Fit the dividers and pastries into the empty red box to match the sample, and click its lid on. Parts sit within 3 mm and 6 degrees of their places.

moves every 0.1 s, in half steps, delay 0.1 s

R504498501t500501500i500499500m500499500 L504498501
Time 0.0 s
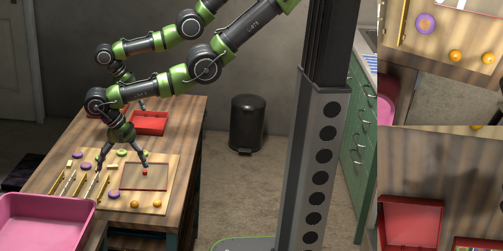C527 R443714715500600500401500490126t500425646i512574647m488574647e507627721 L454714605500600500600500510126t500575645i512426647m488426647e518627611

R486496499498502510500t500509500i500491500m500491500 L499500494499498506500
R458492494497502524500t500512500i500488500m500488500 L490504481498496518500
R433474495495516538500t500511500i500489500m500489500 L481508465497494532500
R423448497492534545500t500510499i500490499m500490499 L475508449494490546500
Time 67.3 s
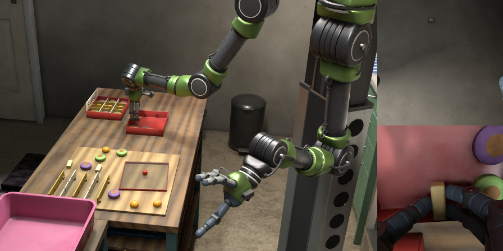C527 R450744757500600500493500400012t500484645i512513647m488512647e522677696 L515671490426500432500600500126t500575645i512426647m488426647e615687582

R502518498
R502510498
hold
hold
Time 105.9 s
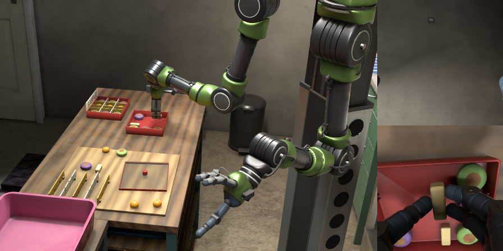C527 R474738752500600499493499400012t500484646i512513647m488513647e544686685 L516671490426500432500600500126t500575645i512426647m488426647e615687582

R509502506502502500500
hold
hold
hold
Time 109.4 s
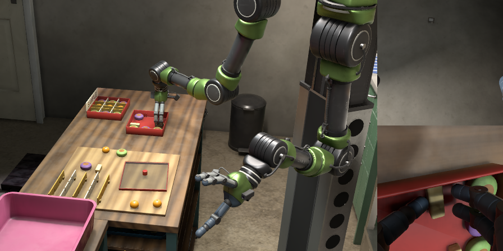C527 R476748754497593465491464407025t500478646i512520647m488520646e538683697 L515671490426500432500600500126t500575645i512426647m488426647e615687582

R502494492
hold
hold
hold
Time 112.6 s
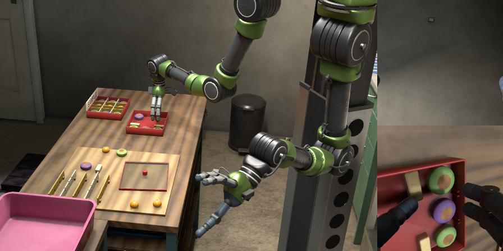C527 R472738745496588453493452412048t500467646i512532647m488532646e536682698 L516671491427499432500600500126t500575645i512426647m488426647e615687582

R429488391515490499500
R429494389516488500500
R429496389516488500500
R429496389518488502500
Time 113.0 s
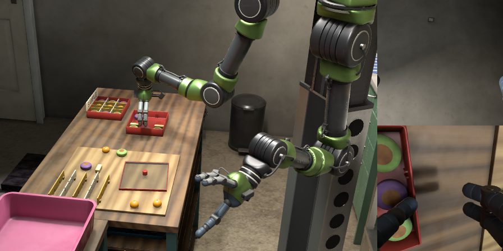C527 R459736727499592461498461408049t500467646i512532647m488532646e534683690 L515671490427500432500600500126t500575645i512426647m488426647e615687582

R427496389518488502500
R427498389520488503500
R427498389520486503500
R427498389520486503500
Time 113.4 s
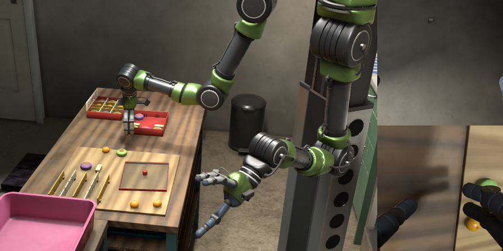C527 R446736708502596472505472404049t500467646i512532647m488532646e530683683 L516671490427500432500600500126t500575645i512426647m488426647e615687582

R427496389520486503500
R428498387520488503500
R428496387519488504500
R427498389519488504500
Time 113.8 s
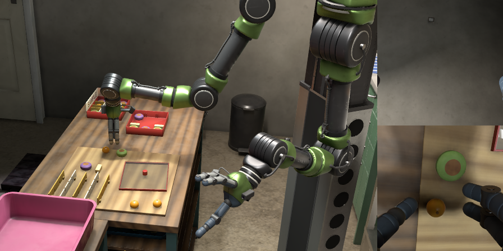C527 R433736690503599484513484402049t500467646i512532647m488532646e522680677 L515671490427500432500600500126t500575645i512426647m488426647e615687582

R429500389518488504500
R431502392516490504500
R435506399513492505500
R443512411509492504500
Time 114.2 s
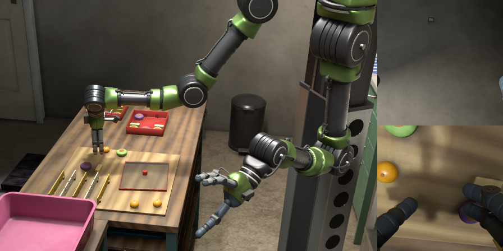C527 R420737671502600495519495402049t500467646i512532647m488532646e510673668 L516671490427500432500600500126t500575645i512426647m488426647e616687582

R456520432507494504500
R472524452
R485518474
hold
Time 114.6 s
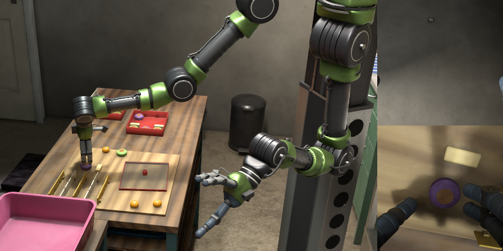C527 R413741660500600499522499403049t500467646i512532647m488532646e500664661 L515671490427500432500600500126t500575645i512426647m488426647e616687582

hold
hold
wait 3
R502500502
hold
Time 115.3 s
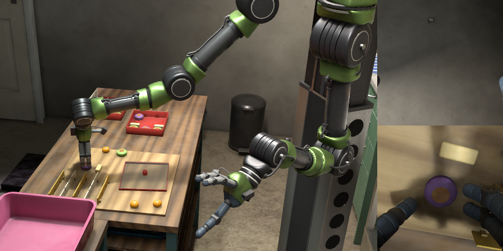C527 R412741659500600499522499403049t500467646i512532647m488532646e498663660 L516671490427500432500600500126t500575645i512426647m488426647e616687582

hold
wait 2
R502502500
R504506499
R504510499502498500500
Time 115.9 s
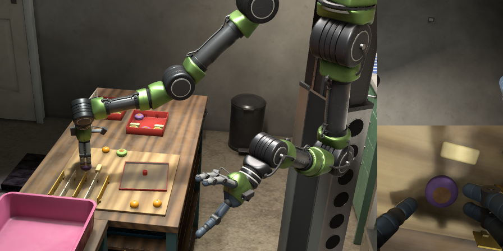C527 R412742659500600499522499403049t500467646i512532647m488532646e498663660 L516671490426500432500600500126t500575645i512426647m488426647e616687582

R504512499
R502514500
R502512500500500500500
R502512500
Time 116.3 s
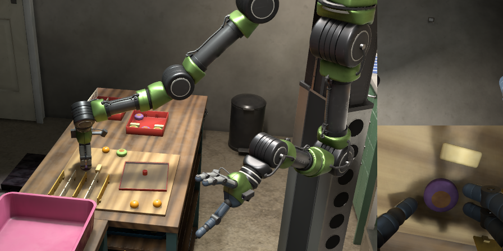C527 R412744659500600500523500403049t500467646i512532647m488532646e497662659 L516671490426500432500600500126t500575645i512426647m488426647e616687582

R502512500
R502512500
R504508501
hold
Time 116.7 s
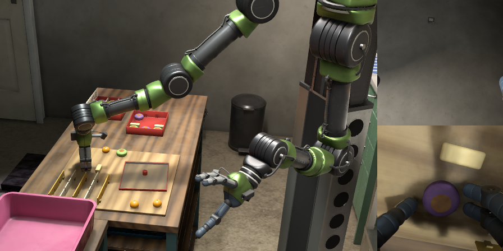C527 R412746659500600500523500403049t500467646i512532647m488532646e496660659 L516671490426500432500600500126t500575645i512426647m488426647e616687582

R502500500
hold
R502498500
hold
